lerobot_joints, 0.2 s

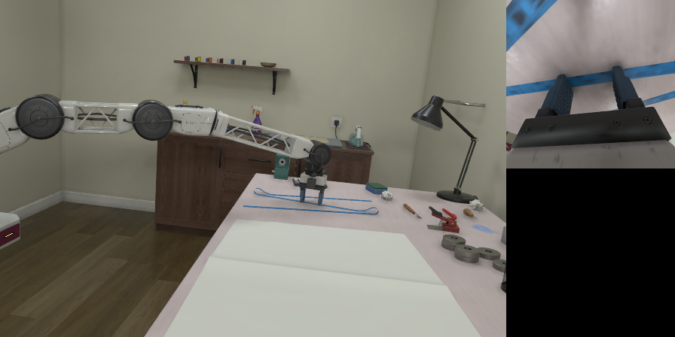R joints -23 64 17 23 0 77 -56, 1180 501 793, 0 0 -100, 98 -19 0, 59. Camera 1158 -1222 1245, -12 97 -20, 99 14 8
{"j1.pos": -23.4, "j2.pos": 64.0, "j3.pos": 16.7, "j4.pos": 22.6, "j5.pos": 0.1, "j6.pos": 76.6, "j7.pos": -55.5, "grip.pos": 63}

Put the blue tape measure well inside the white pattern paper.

{"j1.pos": -23.4, "j2.pos": 63.6, "j3.pos": 17.1, "j4.pos": 23.0, "j5.pos": 0.1, "j6.pos": 76.2, "j7.pos": -55.4, "grip.pos": 52}
